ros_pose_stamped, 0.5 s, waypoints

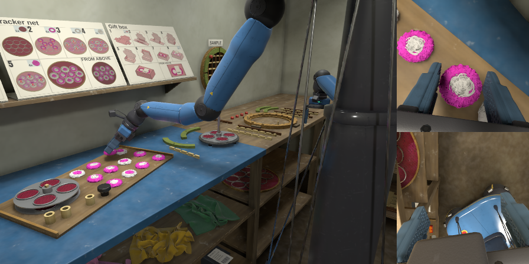R 572 -187 857, 0 0 -100, -42 -91 0, 94. L 331 795 819, -9 68 -73, 99 13 0, 55. Base. Camera -788 405 1233, 95 1 -30, 0 -100 -1
right_pose: {position: {x: 0.5719, y: -0.1868, z: 0.8572}, orientation: {x: -0.976, y: 0.216, z: -0.002, w: 0.001}}
right_gripper: {position: 0.0940}
left_pose: {position: {x: 0.3312, y: 0.7945, z: 0.8192}, orientation: {x: -0.613, y: -0.699, z: -0.241, w: 0.277}}
left_gripper: {position: 0.0546}
base: {forward: 0.0000, left: 0.0000, turn_left: 0.000}

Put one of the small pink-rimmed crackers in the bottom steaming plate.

right_pose: {position: {x: 0.5719, y: -0.1871, z: 0.8571}, orientation: {x: -0.976, y: 0.216, z: -0.001, w: 0.001}}
left_pose: {position: {x: 0.4447, y: 0.6330, z: 0.8379}, orientation: {x: -0.734, y: -0.569, z: -0.283, w: 0.241}}
left_gripper: {position: 0.0518}
base: {forward: 0.0001, left: 0.0000, turn_left: 0.000}
